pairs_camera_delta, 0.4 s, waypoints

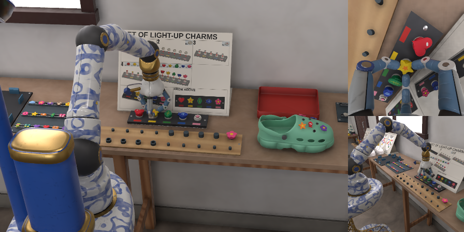R -73 -12 2121, 5 83 55, 17 -55 81, 28, tips 0 -23 133, 20 10 132, -19 11 132. Base. Camera 1236, -4 -81 -58

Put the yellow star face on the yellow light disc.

position x=+1 y=+1 z=+1 rotation rx=-0.9 ry=-1.9 rz=+2.7 grip=-15 thumb thumb_x=+0 thumb_y=+5 thumb_z=-3 index index_x=-3 index_y=-3 index_z=-1 middle middle_x=+3 middle_y=-3 middle_z=-2 | base forward=+0 left=+0 turn_left=+0.0
